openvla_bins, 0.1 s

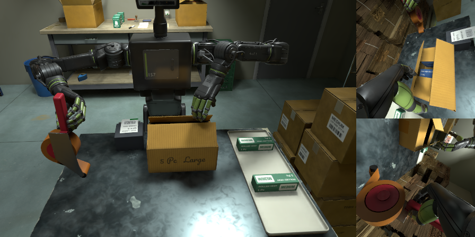R -343 23 753, -2 80 -61, 98 14 15, 16, tips 16 29 124, 20 60 126, 4 59 125, -13 57 121, -27 55 109. L 100 -32 918, 10 78 61, 72 -48 50, 84, tips 15 3 125, 21 -96 125, 4 -97 125, -12 -97 122, -28 -97 106. Base. Camera 680, 0 -85 -53

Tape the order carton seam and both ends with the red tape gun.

120 121 129 124 116 145 2 128 128 128 128 128 128 128 128 128 129 127 128 128 128 128 128 128 128 128 128 128 222 128 128 128 128 128 128 128 128 128 128 128 128 128 128 128 128 128 128
